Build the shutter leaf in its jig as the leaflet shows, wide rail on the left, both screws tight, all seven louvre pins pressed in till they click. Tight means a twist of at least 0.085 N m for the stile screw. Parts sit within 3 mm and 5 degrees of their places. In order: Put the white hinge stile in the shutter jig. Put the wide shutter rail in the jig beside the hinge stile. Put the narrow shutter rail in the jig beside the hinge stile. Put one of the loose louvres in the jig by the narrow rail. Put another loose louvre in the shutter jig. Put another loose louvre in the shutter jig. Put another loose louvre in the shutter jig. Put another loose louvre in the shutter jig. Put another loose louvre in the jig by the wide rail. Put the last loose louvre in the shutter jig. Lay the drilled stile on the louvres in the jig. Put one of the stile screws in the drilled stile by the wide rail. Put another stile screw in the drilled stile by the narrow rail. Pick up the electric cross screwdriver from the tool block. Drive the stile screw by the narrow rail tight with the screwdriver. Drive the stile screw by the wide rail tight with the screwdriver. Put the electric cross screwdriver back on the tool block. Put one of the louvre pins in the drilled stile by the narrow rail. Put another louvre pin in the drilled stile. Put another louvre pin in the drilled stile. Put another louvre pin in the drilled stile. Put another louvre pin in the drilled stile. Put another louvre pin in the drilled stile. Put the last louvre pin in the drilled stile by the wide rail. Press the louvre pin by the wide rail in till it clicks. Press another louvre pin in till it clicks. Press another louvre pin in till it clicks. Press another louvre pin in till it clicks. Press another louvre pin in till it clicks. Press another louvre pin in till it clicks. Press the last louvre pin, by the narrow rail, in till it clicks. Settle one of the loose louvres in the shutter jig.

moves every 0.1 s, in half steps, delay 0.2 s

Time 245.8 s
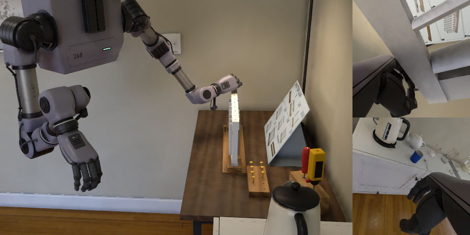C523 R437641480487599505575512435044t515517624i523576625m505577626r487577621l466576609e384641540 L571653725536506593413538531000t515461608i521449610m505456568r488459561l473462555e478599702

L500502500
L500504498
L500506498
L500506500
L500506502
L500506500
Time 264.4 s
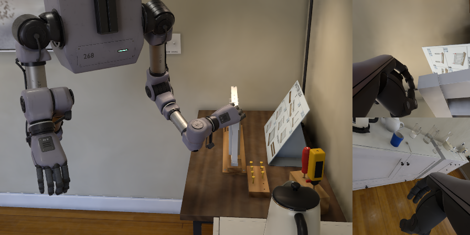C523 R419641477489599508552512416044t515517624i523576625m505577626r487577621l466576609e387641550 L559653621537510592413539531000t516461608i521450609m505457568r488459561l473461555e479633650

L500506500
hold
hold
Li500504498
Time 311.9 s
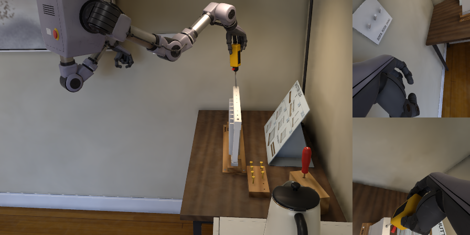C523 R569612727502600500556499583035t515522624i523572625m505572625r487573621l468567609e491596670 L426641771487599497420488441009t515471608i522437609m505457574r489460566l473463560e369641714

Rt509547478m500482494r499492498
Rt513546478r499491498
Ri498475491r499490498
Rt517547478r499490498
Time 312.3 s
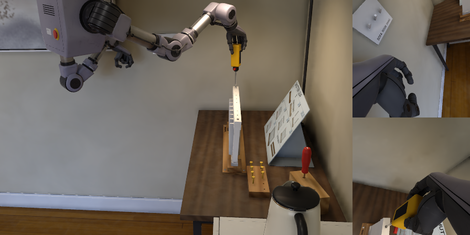C523 R569612727502600500555499583035t508523623i523571625m505574626r486578621l468567609e492596670 L426641771487599497420488441009t515471608i522437609m505457574r489460566l473463560e369641714

Rt518547478i498476492r499490498
Rt519547478r499490498
Rr499490498
Rt519548478r499490498
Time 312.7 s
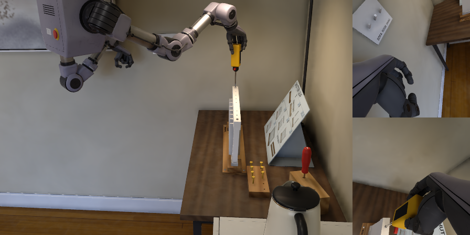C523 R569612727502600500555499584035t507522623i523570625m505574626r486578621l468567609e492595670 L426641771487599497420488441009t515471608i522437609m505457574r489460566l473463560e369641714

Rt519548477r499491498
Rr499491499
Rm499481494r499491499
Rt517548477m499481494r498492499
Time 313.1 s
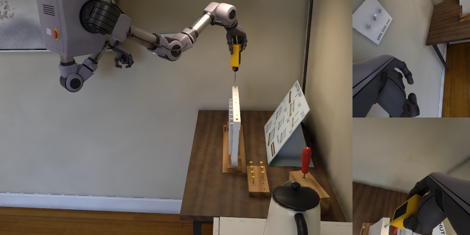C523 R569612727502600500554499584035t511522624i523571625m505574626r487577621l468567609e492595670 L426641771487599497420488441009t515471608i522437609m505457574r489460566l473463560e369641714

Rm499482494r499491498
Rr498492498
Rt517548476i498475491r498492499
Rm499482494r498492499
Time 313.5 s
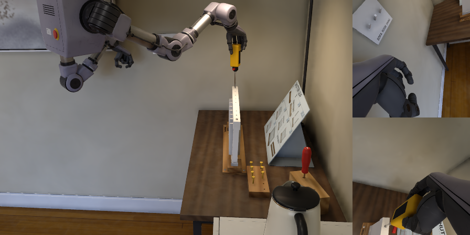C523 R569612727501600500554499584035t512522624i523571625m505574626r487576621l468567609e492595670 L426641771487599497420488441009t515471608i522437609m505457574r489460566l473463560e369641714

R498518496m499482494r498493499
Ri498474491m499482494r498493499
Rt513548477m499482494r498493499
Rm499482494r498493499
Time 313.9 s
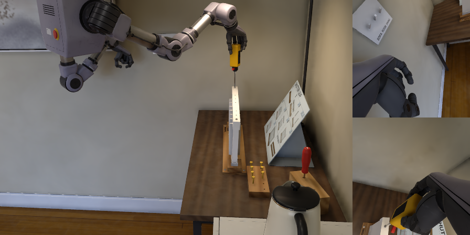C523 R569612727501600500554499584035t516522624i523572625m505573625r487575621l468567609e492595670 L426641771487599497420488441009t515471608i522437609m505457574r489460566l473463560e369641714

Rm499482494r498493499
Rm499482494r498493499
Rm499482494r498493499
Rm499482494r498493499
R498518496500500502500m499483494r499493498
R496516496500492502500m499483494r499493498
R497512494498484500500m499483494r498493499
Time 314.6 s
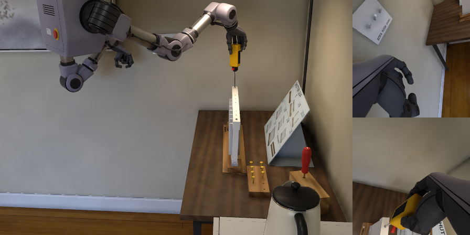C523 R569612727501600500555499584035t516522624i523572625m505573625r487574621l468567609e492595670 L426641771487599497420488441009t515471608i522437609m505457574r489460566l473463560e369641714

R497510494498476500500i498473491m499483494r498494499
R497506494500472502500t509547477m499483494r498495499
R499504494500474502500t506547477i498471490r499495499
R499502494500476500500t503547478m499485495r499496500
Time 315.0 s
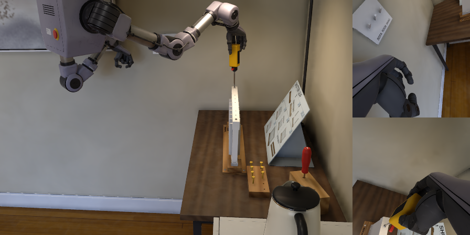C523 R569612726501600500542500591035t521522624i523573625m505572625r487571621l468567609e494594668 L426641771487599497420488441009t515471608i522437609m505457574r489460566l473463560e369641714

R500500496500478500500t501547478m499486495r499497500
R500500496500486500500t499547478r499497500
R500500498500494500500r499497500
Rt499547478r499497499
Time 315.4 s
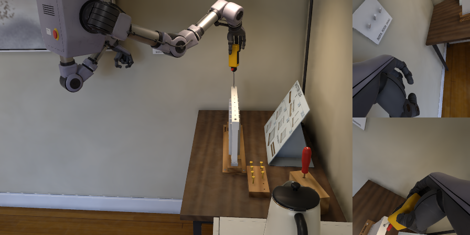C523 R568612725501600500524499597034t525523624i523573625m505570625r487568620l468567609e498590667 L426641771487599497420488441009t515471608i522437609m505457574r489460566l473463560e369641714

Rt499547478r499496499
hold
R500498500t499547478r499496499
R500494500
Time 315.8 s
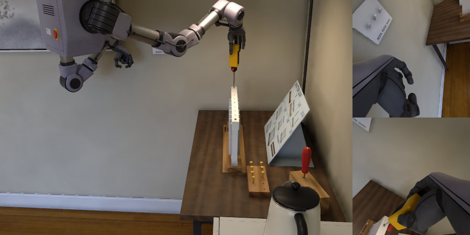C523 R568612725501600501522499598034t522522624i523573625m505571625r487568621l468567609e498590666 L426641771487599497420488441009t515471608i522437609m505457574r489460566l473463560e369641714

R500490500
R500486502
R500486502
Rt501547477i498472490m500484494r499494499
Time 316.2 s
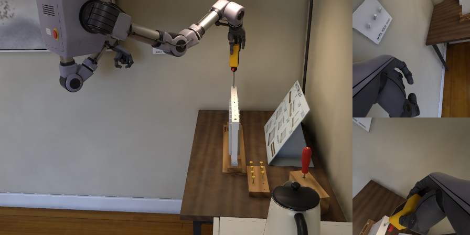C523 R568612725501600500522500598035t519522624i523573625m505572625r487570621l468567609e498590666 L426641771487599497420488441009t515471608i522437609m505457574r489460566l473463560e369641714

Rr499494499
Rt501547478r499494498
Rr499493498
R502498500500502500500
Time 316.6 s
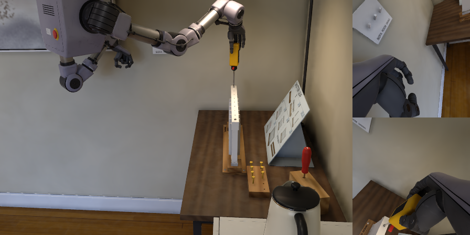C523 R568610725501600500522500598035t518522624i523573625m505572626r487571621l468567609e498589667 L426641771487599497420488441009t515471608i522437609m505457574r489460566l473463560e369641714

R502502500500504500500t501547478r499494498
R502506502500506500500
R500506502500506500500
R500504500500504500500r499494499
Ri498472491r499493499
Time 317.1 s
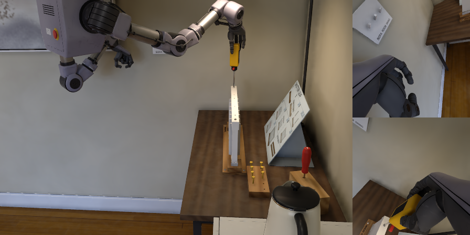C523 R568611725501600500525500597035t516522624i523573625m505572626r487572621l468567609e498590667 L426641771487599497420488441009t515471608i522437609m505457574r489460566l473463560e369641714

Rr499493498
Rr499493498
Rr499493498
R500500500500502500500r499493499
R500500500500510500500r499493499
R500500500500514500500r499493498
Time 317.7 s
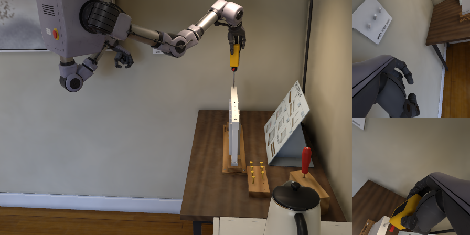C523 R568612725501600500527500596035t515522624i523573625m505573626r487572621l468567609e497591667 L426641771487599497420488441009t515471608i522437609m505457574r489460566l473463560e369641714

R500500502500514500500i498473491r499492498
R500500502500510500500i498473491r499492498
Ri498473491r499492498
Ri498473491r499492498
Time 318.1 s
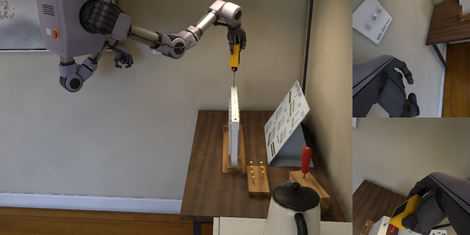C523 R568612725501600500535499594035t513522624i523572625m505573626r487574621l468567609e496592667 L426641771487599497420488441009t515471608i522437609m505457574r489460566l473463560e369641714

Rt506547478i498473491r499492498
Ri498473491r499492498
R500496500t507547478i498473491r499493498
R500494500i498473491r499493498
R502490500i498473491r499493499
R502486500i498473491r499493499
R502488500i498473491r499493499
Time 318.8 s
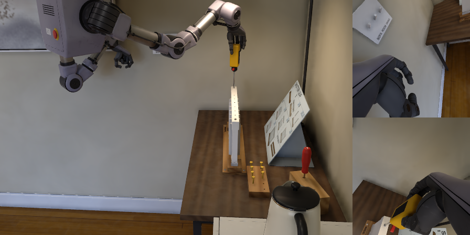C523 R568611725500600500537500593035t514522624i523572625m505573626r487574621l468567609e495593667 L426641771487599497420488441009t515471608i522437609m505457574r489460566l473463560e369641714

Ri498473491r499493499
Ri498473491r499493499
R500498500i498473491r499493498
Rt507547478i498473491r499492498
R500490500i498473491r499493498
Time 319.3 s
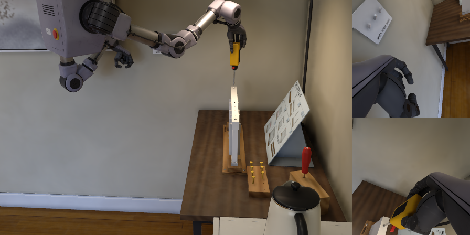C523 R568610725500600500537500593035t514522624i523572625m505573626r487574621l468567609e496592668 L426641771487599497420488441009t515471608i522437609m505457574r489460566l473463560e369641714

R500476500i498473491r499493499
R500472500i498473491r499493499
R500484502i498473491r499493499
Ri498473491r499493499
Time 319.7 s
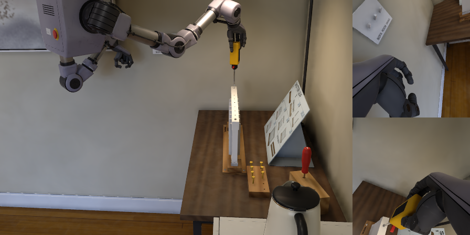C523 R568608725500600500537500593035t515522624i523572625m505573626r487573621l468567609e496591668 L426641771487599497420488441009t515471608i522437609m505457574r489460566l473463560e369641714

Ri498473491r499493498
Ri498473491r499493498
Ri498473491r499493498 B501497497
Ri498473491r499493499 B503488488
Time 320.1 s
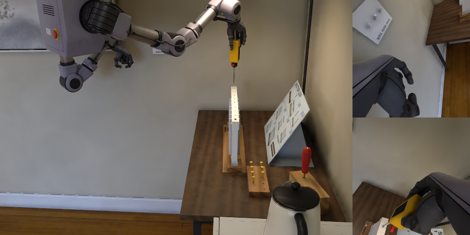C523 R568606726500600500537500593035t515522624i523572625m505573626r487573621l468567609e496590668 L426641771487599497420488441009t515471608i522437609m505457574r489460566l473463560e369641714

Ri498473491r499493499 B506476475
Ri498473491r499493499 B509463462
Ri498473491r499493499 B511453452
Rt507547478i498473491r499493498 B512445445
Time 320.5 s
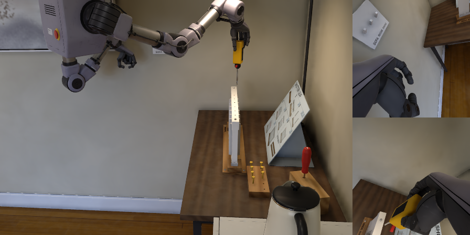C523 R574607717500600500540500592035t515522624i523572625m505573626r487573621l468567609e500590662 L433641767487599497418488444009t515471608i522437609m505457574r489460566l473463560e375641712

Ri498473491r499493498 B513440439
Ri498473491r499493498 B513437437
Rr499494499 B513438437
R500498498r499494499 B512441440
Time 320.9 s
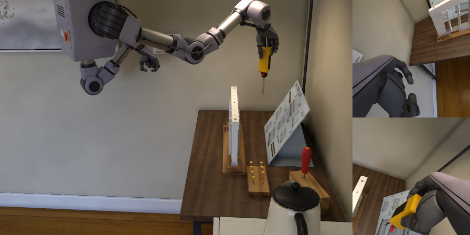C523 R598606671501600500554499584035t516522624i523572625m505573626r487573621l468567609e517590629 L467641743486599499410487458009t515471608i522437609m505457574r489460566l473463560e401641698

Rr499494499 B511448446
Rr499494499 B510456455
Rr499494499 B508467466
Rt505547478r499493499 B505480479
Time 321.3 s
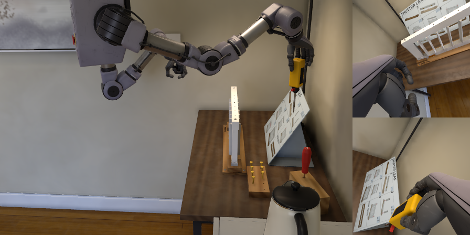C523 R616606616501600500568499573035t516522624i523572625m505573626r487573621l468567609e528590589 L500641710486599502404487474009t515471608i522437609m505457574r489460566l473463560e427641678

Rr499493499 B502492491
Rr499493499
Ri498473491r499493498
Ri498473491r499493498
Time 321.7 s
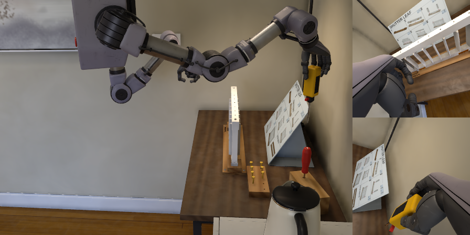C523 R620606593501600500574499568035t516522624i523572625m505573626r487573621l468567609e531590573 L511642696487599503403487481009t515471608i522437609m505457574r489460566l473463560e436641669

Ri498473491r499493498
Ri498473491r499493499
Ri498473491r499493499
Ri498473491r499493499
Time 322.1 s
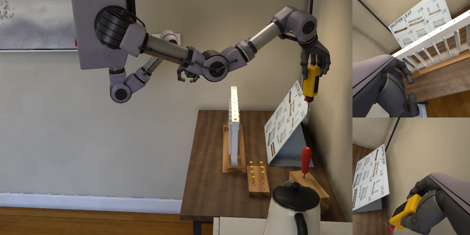C523 R620606594501600500573500568035t516522624i523572625m505573626r487573621l468567609e531590573 L511641696487599503403488481009t515471608i522437609m505457574r489460566l473463560e436641670

Ri498473491r499493498
Ri498473491r499493498
Ri498473491r499493498
R501504488500504500500i498473491r499493499
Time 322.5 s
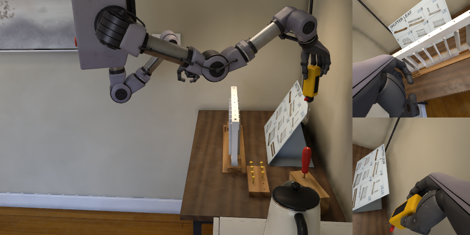C523 R620606594501600500573500568035t516522624i523572625m505573626r487573621l468567609e531590573 L511641696487599503403488481009t515471608i522437609m505457574r489460566l473463560e436641669

R503516466500512498500i498473491r499493499
R508532443499520494500i498473491r499493499
R511546429499528492500i498473491r499493498
R512558420499534492500i498473491r499493498
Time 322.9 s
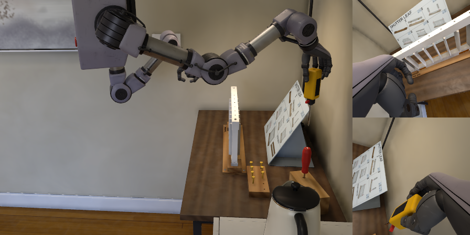C523 R621609589502600500577499564035t516522624i523572625m505573626r487573621l468567609e530592572 L511641696487599503403488481009t515471608i522437609m505457574r489460566l473463560e436641669

R510566415499536494500i498473491r499493498
R503574411500538496500i498473491r499493499
R493576412500540500500i498473491r499493499
R486580419500538504500i498473491r499493499
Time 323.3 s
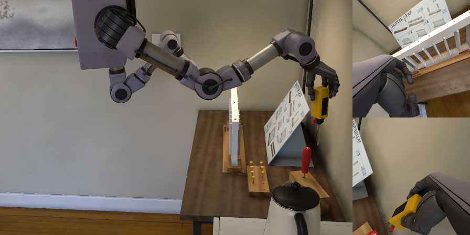C523 R623622572506600499590495542035t516522624i523572625m505573626r487573621l468567609e525603564 L511641696487599503403488481009t515471608i522437609m505457574r489460566l473463560e436641670

R481578432501536508500i498473491r499493498
R483572451501528508500i498473491r499493498
R489562471501520506500i498473491r499493498
R497550486500512502500i498473491r499493499
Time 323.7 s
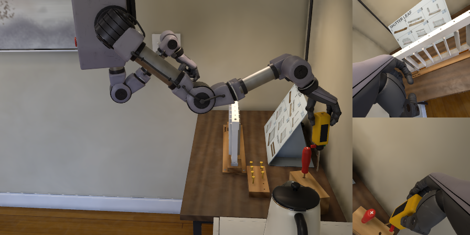C523 R620639556502600499599498517035t516522624i523572625m505573626r487573621l468567609e518612556 L511641696487599503403488481009t515471608i522437609m505457574r489460566l473463560e436641670

R499534494500506500500i498473491r499493499
R500518500i498473491r499493499
R500510500i498473491r499493498
R500506500i498473491r499493498
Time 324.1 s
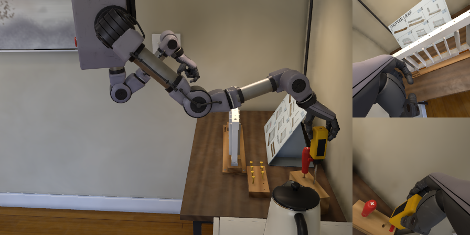C523 R619649553500600499600500509035t516522624i523572625m505573626r487573621l468567609e516615554 L511641696487599503403488481009t515471608i522437609m505457574r489460566l473463560e436641669

Ri498473491r499493498
Ri498473491r499493499
Ri498473491r499493499
Ri498473491r499493499
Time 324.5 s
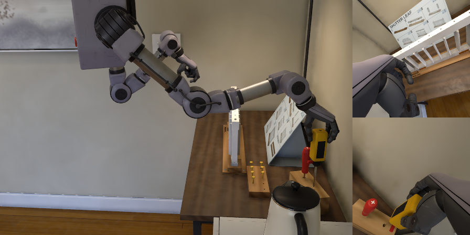C523 R618650553500600499600500509035t516522624i523572625m505573626r487573621l468567609e515615554 L511641696487599503403488481009t515471608i522437609m505457574r489460566l473463560e436641669

Ri498473491r499493498
R502502500500496500500i498473491r499493498
R502504500i498473491r499493498
R500504500500496500500i498473491r499493499
R500504500i498473491r499493499
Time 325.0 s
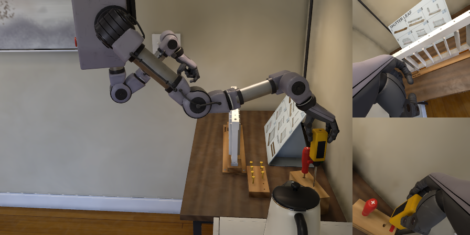C523 R619650553500600499599500510035t516522624i523572625m505573626r487573621l468567609e515615554 L511641696487599503403488481009t515471608i522437609m505457574r489460566l473463560e436641669

R500504500i498473491r499493499
R500504500i498473491r499493498
R500506500i498473491r499493498
R502508500i498473491r499493498
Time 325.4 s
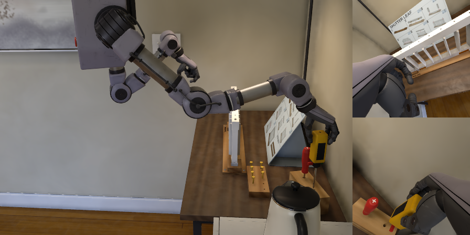C523 R619652553500600499599500512035t516522624i523572625m505573626r487573622l468567609e515615554 L511641696487599503403488481009t515471608i522437609m505457574r489460566l473463560e436641669

R502508500i498473491r499493499
R502508500i498473491r499493499
R500510500i498473491r499493499
R500508500i498473491r499493498
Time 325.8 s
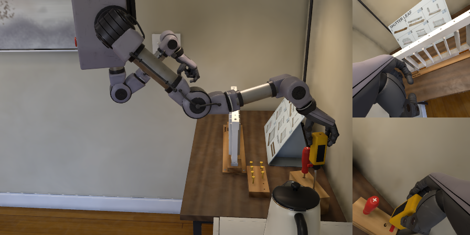C523 R619654553500600499599500512035t516522624i523572625m505573626r487573621l468567609e515616554 L511641696487599503403488481009t515471608i522437609m505457574r489460566l473463560e436641669

Ri498473491r499493498
Ri498473491r499493498
Ri498473491r499493499
Ri498473491r499493499
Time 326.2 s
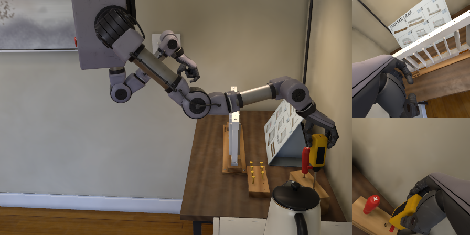C523 R619655553500600499599500512035t516522624i523572625m505573626r487573621l468567609e515616554 L511641696487599503403488481009t515471608i522437609m505457574r489460566l473463560e436641669

R500504500i498473491r499493499
R500512500t505547478i498473491r499493498
R498522500i498473491r499493498
R496534498498498500500i498473491r499493498
R496540498i498473491r499493499
R502528500500500498500i498473491r499493499
R500528500i498473491r499493499
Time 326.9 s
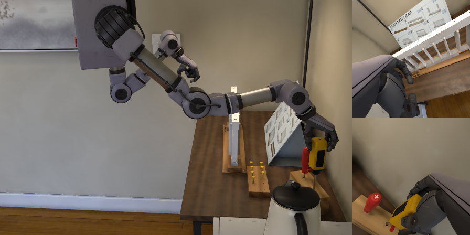C523 R618660553500600499599500512035t515522624i523572625m505573626r487573621l468567609e514616554 L511642696487599503403487481009t515471608i522437609m505457574r489460566l473463560e436641669

R498528500i498473491r499493498
R500522498i498473491r499493498
R502516498i498473491r499493498
R500508500i498473491r499493499
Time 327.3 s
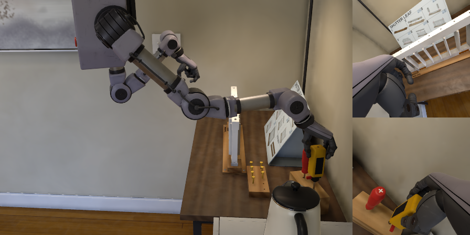C523 R618666553500600499599500512035t515522624i523572625m505573626r487573621l468567609e514617555 L511641696487599503403488481009t515471608i522437609m505457574r489460566l473463560e436641669

Ri498473491r499493499
R500498500i498473491r499493499
Ri498473491r499493498
Ri498473491r499493498
